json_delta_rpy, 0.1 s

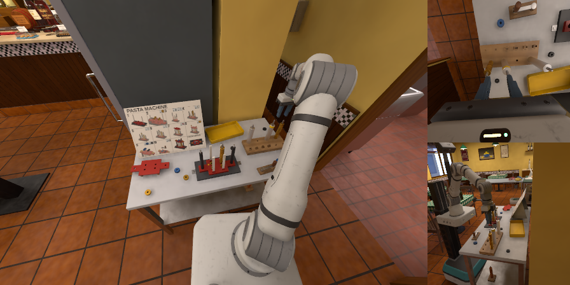R 628 -259 235, 0 1 -100, -17 99 1, 35. Base. Camera 2 147 721, 66 -3 -75, -4 -100 0

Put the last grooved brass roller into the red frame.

{"arm": {"position": {"x": 4.4, "y": -10.3, "z": -3.6}}}
